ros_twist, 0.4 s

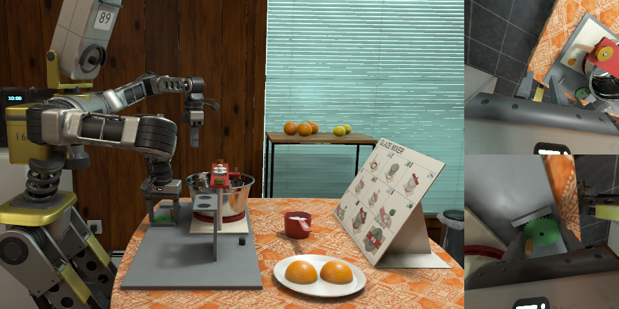R 306 -20 787, 2 14 -99, -99 17 0, 68. L 383 262 974, 0 0 -100, 25 -97 0, 32. Base. Camera 473 -1291 1227, 3 98 -19, 100 -3 1

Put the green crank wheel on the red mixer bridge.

right_twist: {linear: {x: 0.001, y: -0.008, z: 0.109}, angular: {x: 0.00, y: 0.00, z: -0.04}}
right_gripper: {position: 0.057}
left_twist: {linear: {x: 0.000, y: 0.000, z: 0.000}, angular: {x: 0.00, y: 0.00, z: 0.00}}
left_gripper: {position: 0.032}
cmd_vel: {linear: {x: 0.000, y: 0.000}, angular: {z: 0.000}}
